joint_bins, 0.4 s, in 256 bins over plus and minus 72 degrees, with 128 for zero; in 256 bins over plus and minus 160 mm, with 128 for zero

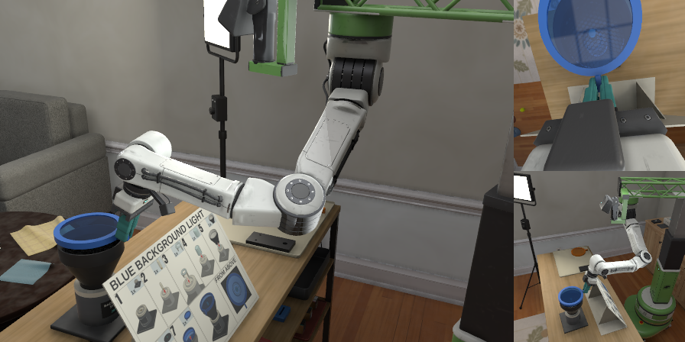R joints -112 58 76 93 -60 -82 5, 620 463 1065, 34 14 -93, 39 -92 0, 9. Torso joints 599. Base. Camera -285 984 1608, 64 -68 -36, -72 -69 1

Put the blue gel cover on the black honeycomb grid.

131 129 128 124 128 126 128 0 128 128 128 128
